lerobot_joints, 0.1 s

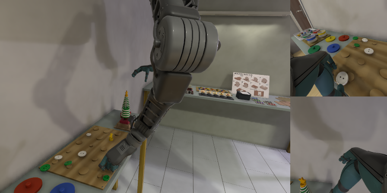R joints -65 22 20 129 93 -20 -32, 259 -304 266, 31 52 -79, 95 -20 24, 96, tips 15 -12 123, 21 106 124, 4 106 125, -13 107 122. L joints -33 49 -47 98 -45 -56 162, 151 336 20, 27 -22 -94, -50 -87 6, 30, tips 16 -16 107, 16 -78 108, 6 -43 74, -10 -40 66. Torso joints 768. Base. Camera -83 799 479, 24 -92 -30, -96 -27 7
{"right_j1.pos": -65.1, "right_j2.pos": 21.8, "right_j3.pos": 20.0, "right_j4.pos": 129.4, "right_j5.pos": 92.7, "right_j6.pos": -20.0, "right_j7.pos": -32.1, "right_grip.pos": 100, "right_thumb_x.pos": 14.9, "right_thumb_y.pos": -12.0, "right_thumb_z.pos": 123.1, "right_index_x.pos": 21.1, "right_index_y.pos": 105.7, "right_index_z.pos": 124.2, "right_middle_x.pos": 3.9, "right_middle_y.pos": 106.3, "right_middle_z.pos": 125.3, "right_ring_x.pos": -12.5, "right_ring_y.pos": 106.7, "right_ring_z.pos": 121.6, "left_j1.pos": -32.9, "left_j2.pos": 48.9, "left_j3.pos": -47.0, "left_j4.pos": 97.7, "left_j5.pos": -45.0, "left_j6.pos": -56.2, "left_j7.pos": 161.6, "left_grip.pos": 31, "left_thumb_x.pos": 15.9, "left_thumb_y.pos": -16.0, "left_thumb_z.pos": 107.2, "left_index_x.pos": 15.8, "left_index_y.pos": -78.4, "left_index_z.pos": 107.8, "left_middle_x.pos": 6.3, "left_middle_y.pos": -43.4, "left_middle_z.pos": 74.4, "left_ring_x.pos": -10.0, "left_ring_y.pos": -40.3, "left_ring_z.pos": 65.8, "t1.pos": 767.9, "forward.pos": 0.0, "left.pos": 0.0, "turn_left.pos": 0.0}

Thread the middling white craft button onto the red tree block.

{"right_j1.pos": -65.1, "right_j2.pos": 21.8, "right_j3.pos": 19.9, "right_j4.pos": 129.3, "right_j5.pos": 92.7, "right_j6.pos": -20.0, "right_j7.pos": -32.2, "right_grip.pos": 100, "right_thumb_x.pos": 14.9, "right_thumb_y.pos": -12.0, "right_thumb_z.pos": 123.1, "right_index_x.pos": 21.1, "right_index_y.pos": 105.6, "right_index_z.pos": 124.3, "right_middle_x.pos": 3.9, "right_middle_y.pos": 106.3, "right_middle_z.pos": 125.3, "right_ring_x.pos": -12.6, "right_ring_y.pos": 106.7, "right_ring_z.pos": 121.6, "left_j1.pos": -30.8, "left_j2.pos": 46.7, "left_j3.pos": -47.9, "left_j4.pos": 93.7, "left_j5.pos": -47.5, "left_j6.pos": -53.9, "left_j7.pos": 163.4, "left_grip.pos": 32, "left_thumb_x.pos": 15.9, "left_thumb_y.pos": -15.8, "left_thumb_z.pos": 107.2, "left_index_x.pos": 15.6, "left_index_y.pos": -78.6, "left_index_z.pos": 107.8, "left_middle_x.pos": 6.3, "left_middle_y.pos": -43.1, "left_middle_z.pos": 74.8, "left_ring_x.pos": -9.9, "left_ring_y.pos": -40.3, "left_ring_z.pos": 65.9, "t1.pos": 768.6, "forward.pos": 0.0, "left.pos": -0.1, "turn_left.pos": 0.0}
